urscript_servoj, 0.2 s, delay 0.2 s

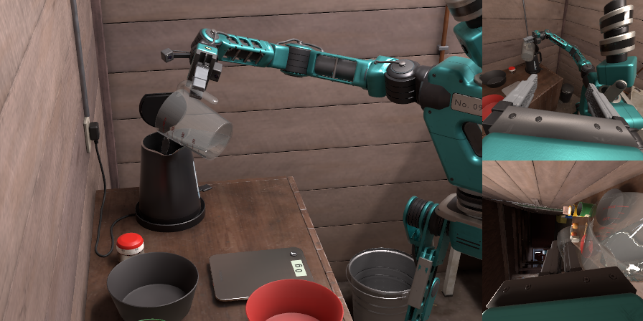R joints 71 88 -50 73 -34 58 13, 509 -513 374, 81 55 -19, 3 -37 -93, 12. L joints 86 41 -21 104 -44 83 -12, 303 108 525, -16 -95 -29, -99 17 -2, 94. Torso joints 207. Camera 1648 487 975, -70 -54 -46, -61 80 -1
servoj([1.2390, 1.5356, -0.8752, 1.2731, -0.6006, 1.0189, 0.2242]) # right
rq_move(222) # right
servoj([1.5027, 0.7090, -0.3714, 1.8086, -0.7735, 1.4468, -0.2058]) # left
rq_move(0) # left
set_torso([0.207])

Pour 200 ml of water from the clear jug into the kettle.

servoj([1.2393, 1.5264, -0.8697, 1.2401, -0.5707, 1.0336, 0.2266]) # right
rq_move(255) # right
servoj([1.5020, 0.7099, -0.3704, 1.8093, -0.7727, 1.4469, -0.2059]) # left
